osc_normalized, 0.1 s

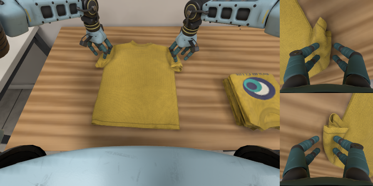R 568 -198 36, -1 0 -100, -24 97 0, 34, tips 18 -25 132, 19 25 131, -19 25 131, -19 -25 131. L 593 193 37, 0 0 -100, 45 89 0, 34, tips 19 26 131, 19 -25 131, -19 -25 131, -19 25 131. Base. Head 0 62. Camera 119 0 494, 47 0 -88, 0 -100 0

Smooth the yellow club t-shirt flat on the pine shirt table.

[0.001, 0.000, -0.009, 0.000, 0.000, 0.000, 0.39, 0.000, 0.000, 0.000, 0.000, 0.000, 0.000, 0.000, 0.000, 0.000, 0.000, 0.000, 0.000, 0.001, 0.000, -0.012, 0.000, 0.000, 0.000, 0.39, 0.000, 0.000, 0.000, 0.000, 0.000, 0.000, 0.000, 0.000, 0.000, 0.000, 0.000, 0.000, 0.000, 0.000, 0.000, 0.000, 0.000]
